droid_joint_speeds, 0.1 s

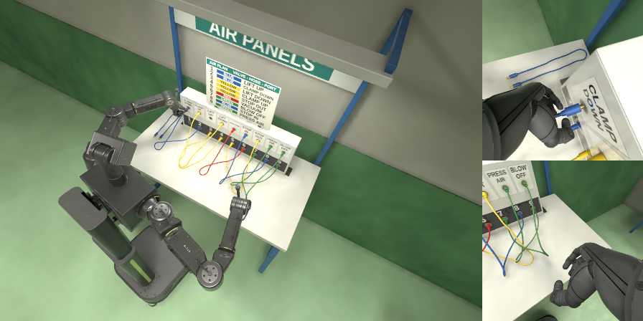R joints 86 104 -82 127 88 -65 84, 394 -375 1051, 9 62 -78, 65 -63 -42, 14, tips 14 21 91, 14 58 91, 6 37 63, -8 34 56, -17 33 50. L joints 81 44 -78 68 72 -70 145, 695 288 1007, 60 -53 -60, 11 -68 72, 10, tips 14 -24 90, 14 -56 92, 5 -37 62, -9 -33 55, -18 -33 48. Torso joints 741. Base. Camera -126 -641 2212, 51 29 -81, 61 -79 10

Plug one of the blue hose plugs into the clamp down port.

[0.00, 0.01, 0.00, 0.01, 0.00, 0.00, 0.00, 0.82, 0.000, 0.000, 0.000, 0.000, 0.000, 0.000, 0.000, 0.000, 0.000, 0.000, 0.000, 0.000, 0.000, 0.000, 0.000, 0.00, 0.01, 0.00, 0.02, 0.00, 0.00, 0.01, 0.91, -0.001, -0.025, 0.001, -0.001, 0.017, 0.000, 0.000, 0.000, 0.000, 0.000, 0.000, 0.000, 0.010, 0.001, 0.016, 0.000, 0.000, 0.000, 0.00]
